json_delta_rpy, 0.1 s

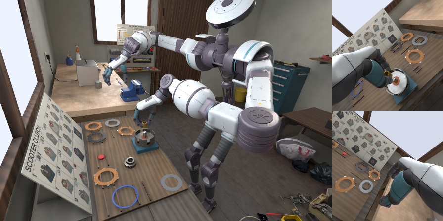R 600 -367 286, 0 1 -100, 100 0 0, 86, tips 22 5 153, 30 111 155, 6 112 154. L 571 -11 161, 1 0 -100, -93 35 -1, 17, tips 21 -40 153, 30 -77 155, 5 -77 154. Base. Camera 953 734 647, -51 -74 -44, -84 53 8

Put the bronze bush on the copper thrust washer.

{"left": {"position": {"x": -2.1, "y": 0.6, "z": -7.2}, "rotation": {"roll": -0.6, "pitch": 0.8, "yaw": 0.0}, "grip": 0.02}}
